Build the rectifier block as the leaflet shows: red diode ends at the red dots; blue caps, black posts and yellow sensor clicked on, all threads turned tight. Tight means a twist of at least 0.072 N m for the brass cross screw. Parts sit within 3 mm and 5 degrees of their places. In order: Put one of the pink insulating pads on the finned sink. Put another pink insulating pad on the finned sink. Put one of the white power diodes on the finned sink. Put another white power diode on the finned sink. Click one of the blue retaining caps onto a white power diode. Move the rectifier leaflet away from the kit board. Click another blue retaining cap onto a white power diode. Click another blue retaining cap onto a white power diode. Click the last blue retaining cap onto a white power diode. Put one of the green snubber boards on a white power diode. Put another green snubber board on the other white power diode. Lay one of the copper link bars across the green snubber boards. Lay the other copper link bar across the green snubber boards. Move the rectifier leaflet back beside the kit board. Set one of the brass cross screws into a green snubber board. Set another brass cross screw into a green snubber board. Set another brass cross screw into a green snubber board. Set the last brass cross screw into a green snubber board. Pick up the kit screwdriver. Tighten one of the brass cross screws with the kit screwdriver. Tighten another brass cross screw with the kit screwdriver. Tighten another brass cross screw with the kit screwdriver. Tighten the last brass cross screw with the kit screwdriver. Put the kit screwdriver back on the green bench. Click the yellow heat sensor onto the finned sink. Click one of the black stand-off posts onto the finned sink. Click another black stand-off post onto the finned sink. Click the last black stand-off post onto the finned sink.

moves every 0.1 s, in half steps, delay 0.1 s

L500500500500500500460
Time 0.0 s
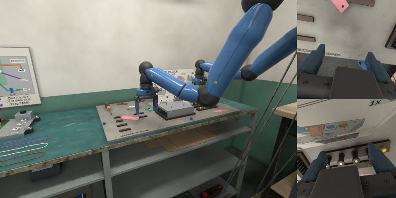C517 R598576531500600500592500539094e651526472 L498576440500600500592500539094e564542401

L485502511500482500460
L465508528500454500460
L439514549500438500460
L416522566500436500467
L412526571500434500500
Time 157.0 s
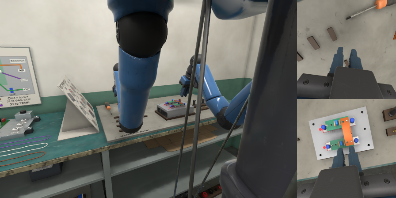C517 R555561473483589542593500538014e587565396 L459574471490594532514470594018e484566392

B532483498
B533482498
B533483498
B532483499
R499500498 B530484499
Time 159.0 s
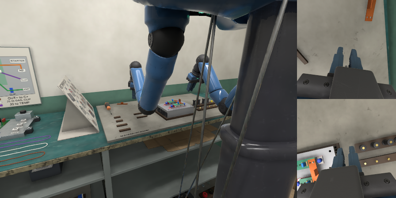C517 R574561508483589542593500536014e605565431 L474575511492596526512475596018e499562433

L425518556483494492500
L426518555484494494500
L437518545485494496500
L450516535487494495500
L460518528489494496500
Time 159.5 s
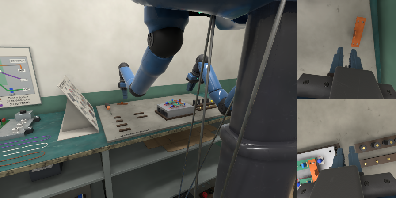C517 R574561508484589542593500537014e605565431 L454580526498600508504492600018e486541450

L474522519490496498500
L487526510493496499500
L495516504
hold
L500500500
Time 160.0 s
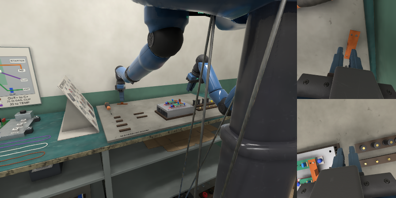C517 R574561508484589542593500537014e605565431 L448586530500600499500501600018e481525458

hold
L500502500
L498510501
L496520502500502500500
L496526502
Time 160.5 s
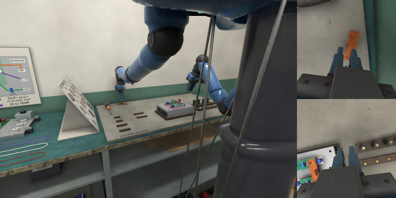C517 R574561508484589542593500537014e605565431 L448587530500600500500500600018e481525458

L500526500
L500518500
L500510500
L500504500
hold
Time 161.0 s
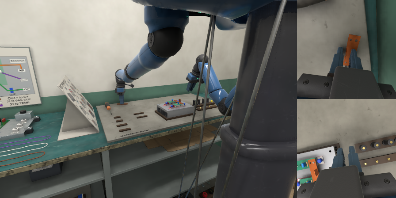C517 R574561508484589542593500537014e605565431 L447593531500600500501500600018e480521459

hold
hold
hold
L499500498500500500482
hold
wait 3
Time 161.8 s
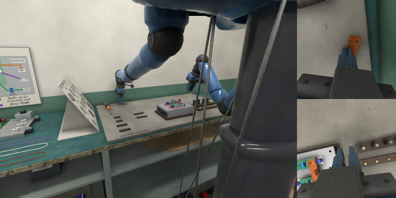C517 R574561508484589542593500537014e605565431 L447593530500600500501500600001e480522459

hold
L506492499502506499500
L514478493504516500500
L524472486505524502500
L543476478505530502500
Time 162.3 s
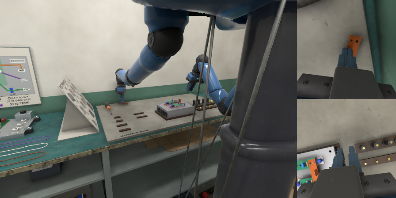C517 R574561508484589542593500537014e605565431 L449590530500600502509498600001e482528456

L557482471505536502500
L567486464506540504500
L581488455509544505500
L593490449510550506500
L596492446508552507500
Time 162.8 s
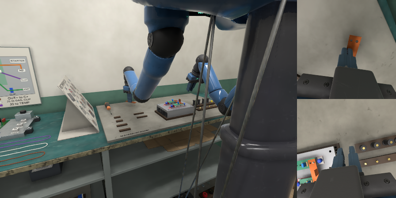C517 R574561508484589542593500537014e605565431 L465586521499600509541492591001e492551444

L593492449509554509500
L580494458511554510500
L566496466510552513500
L548496475506552513500
L532498483502546510500
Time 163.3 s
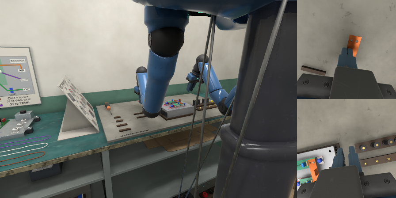C517 R574561508483589542593500537014e605565431 L488584508496598521580491559001e505566428

L516500492500526504500
hold
hold
hold
R500498500 L499496498
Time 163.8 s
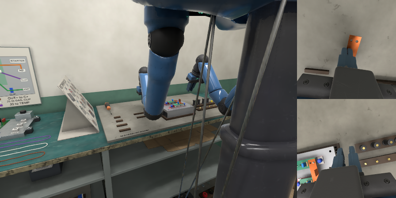C517 R574561508484589542593500537014e605565431 L492584506496597523591494541001e507568426

R500492500e500492500 L499490498e500492500
R499480498e500480500 L500480500e500480500
R499468498e500468500 L500468500e500468500
R502458499e500460500 L502458499e500462500
R502450499e500456504 L502450499e499458503
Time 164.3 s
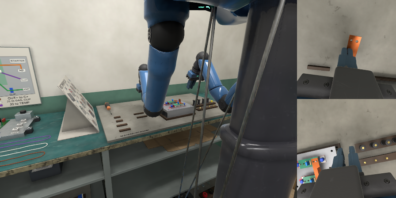C517 R574557508484589542593500537014e605561431 L492580506496597523591494541001e507564426

R500448500e498456505 L500448500e500458504
R500454500e499458503 L500454500e499458503
R500460500e500460500 L500460500e500460500
R500464500e501462497 L500462500e499462498
R499462498e500462500 L499460498e499462498
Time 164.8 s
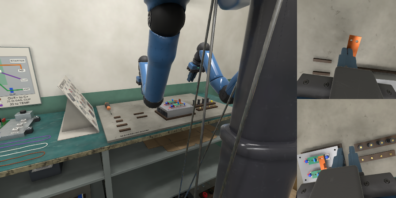C517 R574543508483589542593500537014e604549432 L492566506496597523591494541001e507552427

R499462498e500462500 L499462498e499462498
R500460500e500460500 L500460500e500462500
R502458499e500460500 L500458500e500460500
R502458499e500460500 L502458499e500460500
R500460500e500460500 L502460499e501460497
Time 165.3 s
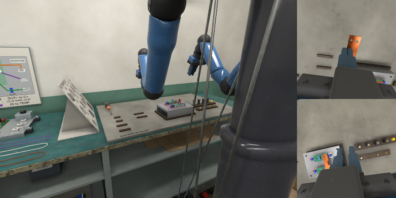C517 R574533508484589542593500537014e604538432 L492556506496597523591494541001e507541427

R500460500e500460500 L500460500e499460498
R499460498e500460500 L500460500e500460500
R499462498e499462498 L500460500e499460498
R500462500e501460497 L500460500e499460498
R500464500e503462496 L499466498e500460496
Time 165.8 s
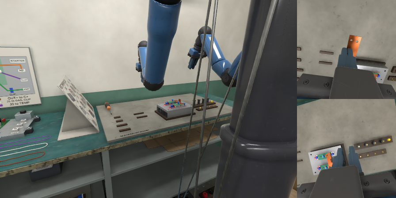C517 R574521508484589542593500537014e604527432 L492544506496597523591494541001e507530426

R502474499e504468494 L499476498e501468493
R502488499e502484495 L500486500e500482496
R500496500
hold
hold
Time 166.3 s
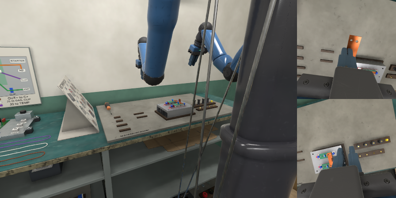C517 R574517508484589542593500537014e605521431 L492540506496597523591494541001e507523426

hold
L505500496
L522510485
L544524472497500499500
L569536458495500498500
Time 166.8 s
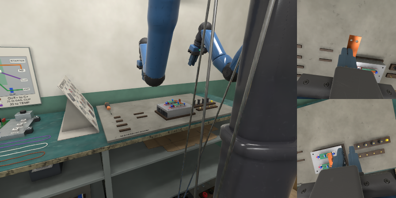C517 R574517508484589542593500537014e605521431 L495542504496597522591494541001e508524424

L587546450495500498500
L595550444492500497500
L596552441489500496500
L594554442487500495500
L592556443485500496500
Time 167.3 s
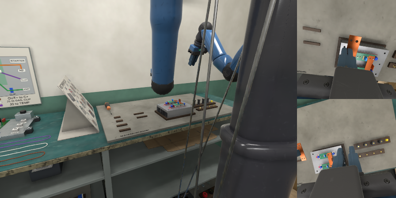C517 R574517508484589542593500537014e605521431 L519555490498599515591496541001e516531410

L581554451483502497500
L564548458483502497500
L543542473486500498500
L520536486
L507520497497500499500
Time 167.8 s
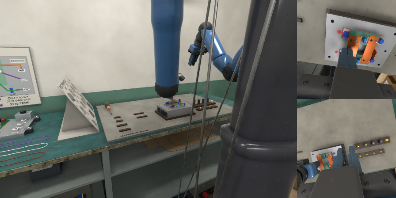C517 R574517508484589542593500537014e605521431 L537569479499600501591500541001e520533403

hold
hold
hold
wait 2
L499504503502500499500
L497508504
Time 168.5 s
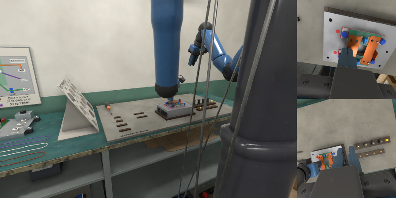C517 R574517508483589542593500537014e605521431 L537570478500600500591500541001e520533403

L498510501
L500508500
L502508499
L502508499
L500508500
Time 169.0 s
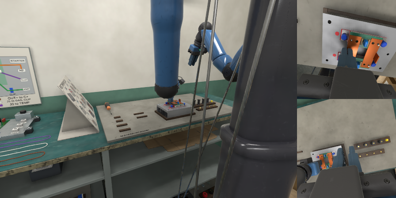C517 R574517508484589542593500537014e605521431 L537573479500600501591499541001e520533402

L500506500
hold
hold
L500500500500500500513
hold
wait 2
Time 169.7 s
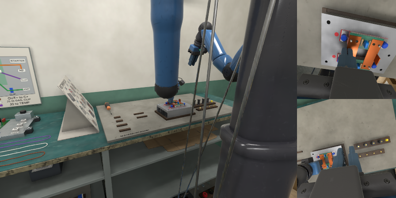C517 R574516508483589542593500537014e605521431 L537574479500600501591499541001e520533402

hold
hold
R502502495 L499496498
R509514478 L499482498
R516528459497500499500 L496464500502496499532
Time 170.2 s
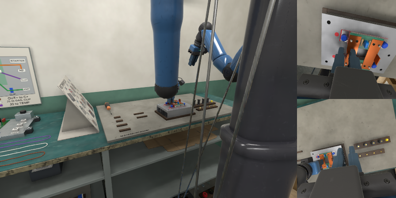C517 R574517507483589542593500537014e605521431 L537574479500600501591499541014e520533402

R523538445 L472444498513474498500
R525544440 L444430493521448497500
R522538448497500499500 L414438487519438498500
R515526462 L391450485516436497500
R507512481 L382462485516436492500
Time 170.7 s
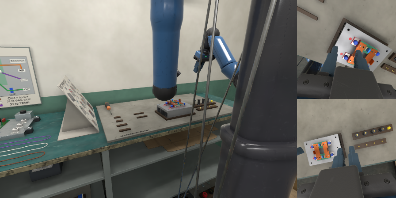C517 R580527493484590541593500537014e610529417 L522558477500599514569490571046e517534398

R500504496 L381470488518436491500
L379472489520438491500
L380472486521438488500
L381470483522438485500
L381470483521440483500
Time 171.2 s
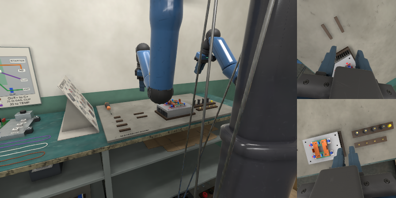C517 R580528492484590540593500537014e611530414 L490549474498595531516469594046e513535391

L380470484522440481500
L378470485523440478500
L379470487522442476500
L380470486521442474500
L380470484522444472500
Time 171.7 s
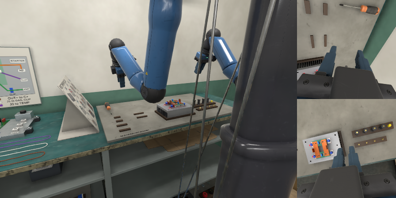C517 R581528492484590540593500537014e611530414 L457541470495587548457454578046e506534392

L380468484523446469500
L381468483522448467500
L381468483524448467500
L381468483523450465500
L382468485524452462500
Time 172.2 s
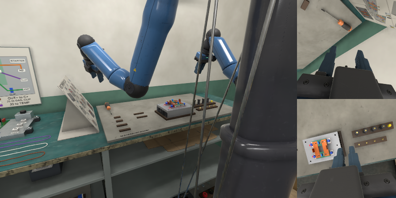C517 R581528492484590540593500537014e611530414 L424532466493577564413464535046e489530396

L382468485523452460500
L384470484523454460500
L383472482524456458500
L388480482525458455500
L403492486525460455500
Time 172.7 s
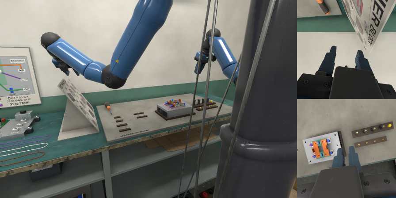C517 R581528492484590540593500537014e611530414 L391524461492564576401501489046e468521396

L422506490524462453500
L452516496526464452500
L478522500522466454500
L495518503513480472500
L501506502
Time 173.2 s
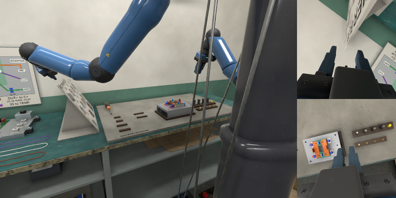C517 R580528492484590540593500537014e611530414 L376527460490550586420547464046e458514393

hold
L500500500500500500500
L500500500
hold
hold
L506512504
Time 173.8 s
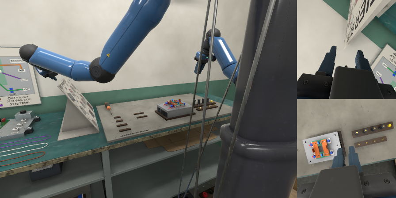C517 R580528492484590540593500537014e611530414 L376528460490549587421549463046e458514393

L512526506
L513526505
L509516505
L508514503
L508514503
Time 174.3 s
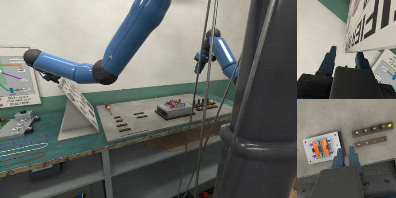C517 R581528492484590540593500537014e611530414 L378532461490549587421549463046e461516393

L505508502
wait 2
L500500500500500500460
L500500500500500500460
L500498500500500500460
hold
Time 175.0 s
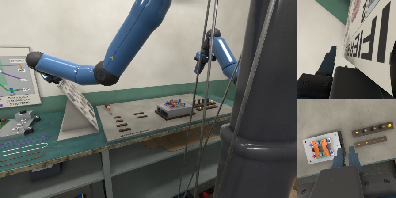C517 R581528492484590540593500537014e611530414 L379535461490549587421549463046e462517393

L500498500500500500460
L500500500500500500473
hold
hold
L511490504498500505500
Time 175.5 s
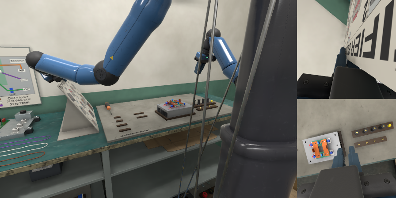C517 R581528492484590540593500537014e611530414 L379534461490549587421549463007e462517393

L527474511494500512500
L551450523491500522500
L574422536486500531500
L590408541484502536500
L592408540486502535500
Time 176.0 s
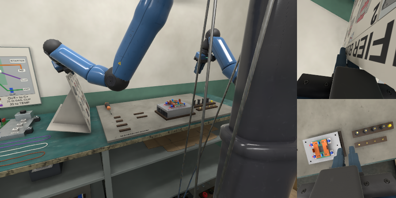C517 R580528492484590540593500536014e611530414 L392522467480554581413528459007e471523395

L581418535489504527500
L561436522494508516500
L550458512499512507500
L549478505499516503500
L557490504500520500500
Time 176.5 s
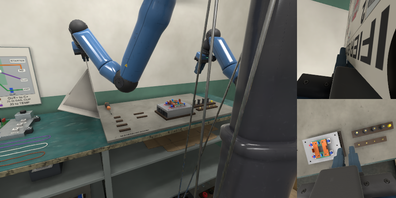C517 R581528492484590540593500537014e611530414 L411505474475556579407509464007e478526400

L570494502500524500500
L581496503501528502500
L591496505501532502500
L596494506500534500500
L601496507499536498500
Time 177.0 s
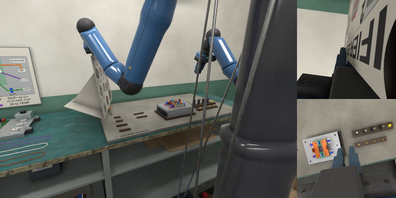C517 R581528492484590540593500536014e611530414 L432504475495556583401508489007e484528399

L605496508502538499500
L611496509502540499500
L616496511500540500500
L618496515500542500500
L619494517500542500500
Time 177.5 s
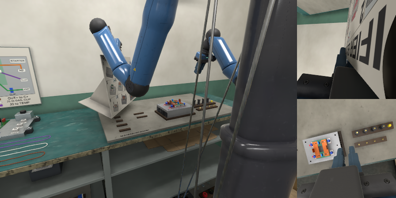C517 R580528492484590540593500536014e611530414 L462504477525556579403508525007e490530399

L617494522500542500500
L615496527500542500500
L612496531499542498500
L611494534501540497500
L608494537502538499500
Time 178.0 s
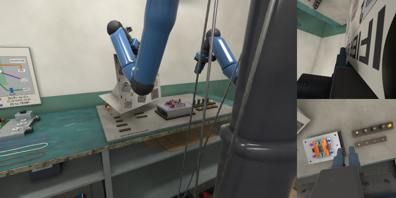C517 R580528492484590540593500536014e611530414 L494503484554556563420509560007e495530405

L605494543500536500500
L603494549500534500500
L599494550500532500500
L596494554500528500500
L591494556500524500500
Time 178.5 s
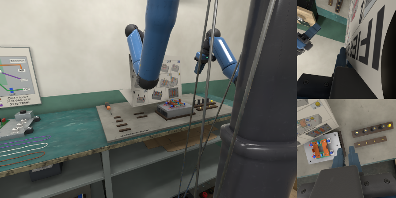C517 R581528492484590540593500536014e611530414 L523502497572556542444509582007e500526418

L587496556500520500500
L584496555502514499500
L581494554502510499500
L577494554501506502500
L571496552
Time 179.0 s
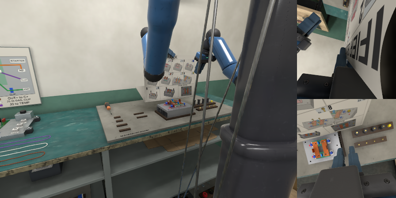C517 R581528492484590540593500536014e611530414 L546501512577555531458509590007e508520431

L564496547500500500500
L555496542
L547500538
L539510530
L528522522
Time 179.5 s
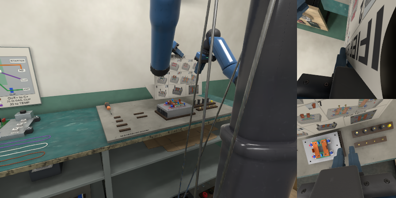C517 R581528492484590540593500536014e611530414 L562502523578556530459509591007e515515439

L517536512
L509548505
L504552503
L500550500
L499546498
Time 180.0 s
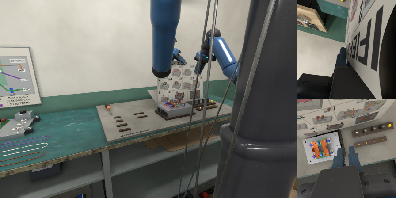C517 R581528492484590540593500537014e611530414 L566514526578555530458509591007e518516437

L499536498
L499522498
L499510498
L500506500
hold
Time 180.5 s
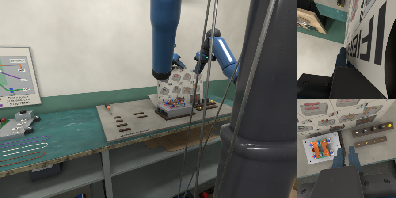C517 R580528492484590540593500537014e611530414 L566521526578555530458509590007e517519434

hold
L500500500
hold
hold
L502500499501500502520
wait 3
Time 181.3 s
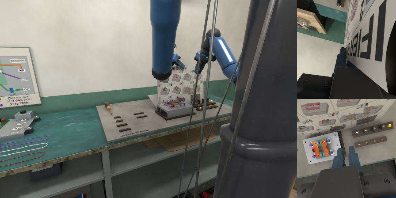C517 R580528492484590540593500537014e611530414 L566522526578555530458509590007e517519434

hold
hold
hold
hold
L494500510
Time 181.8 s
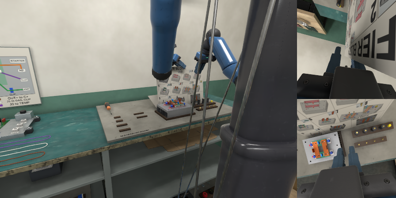C517 R581528492484590540593500537014e611530414 L566522526577556530458508590027e518519434

L482502533
L473508559
L464518579
L459526586
L461532581500500500500
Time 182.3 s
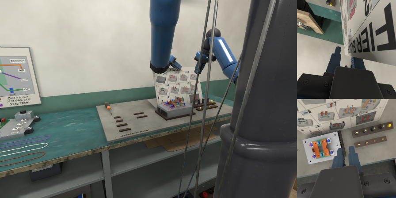C517 R581528492484590540593500536014e611530414 L559525540577556530458509591027e515511443

L468530564
L479522543
L486508527501498502519
L490496516
L493488512
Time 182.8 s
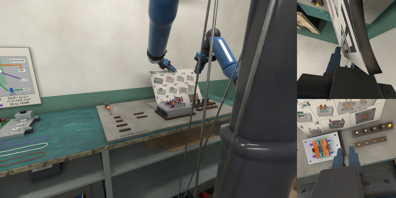C517 R581528492484590540593500536014e611530414 L553530554578556530459509591027e512496456

L495480513500500500500
L494480512
L494478512
R502508499497500499505 L491482500501498506500
R507530501489498496500 L480484481505496520500
